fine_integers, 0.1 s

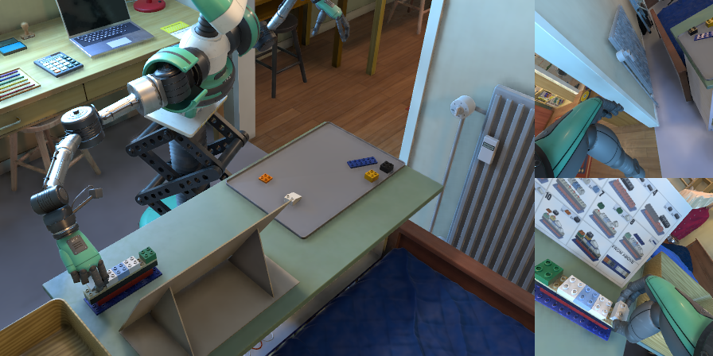R 181 -810 87, -1 0 -100, 91 -41 0, 25, tips 15 26 124, 24 67 125, 6 67 125, -10 43 56, -22 42 51. L 362 436 211, 0 0 -100, -100 0 0, 96, tips 15 12 123, 21 -106 124, 4 -106 125, -13 -107 122, -28 -104 102. Base. Camera 876 -1442 1115, -29 71 -64, 92 38 1
18142,-80989,8710,26382,17032,-110,2545,1527,2626,12442,2383,6683,12544,645,6660,12535,-985,4274,5569,-2171,4152,5085,36181,43595,21127,22198,-22221,8,9600,1504,1202,12308,2110,-10568,12423,397,-10622,12529,-1254,-10690,12154,-2813,-10440,10220,0,0,0

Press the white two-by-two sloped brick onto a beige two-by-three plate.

18203,-80912,8200,26381,17053,-109,1090,1902,5947,11139,2166,5039,12040,503,4919,11828,-998,4217,5578,-2130,4152,5082,36198,43626,21104,22198,-22222,5,9600,1504,1202,12308,2110,-10568,12423,397,-10621,12529,-1254,-10690,12154,-2813,-10440,10220,-6,17,2
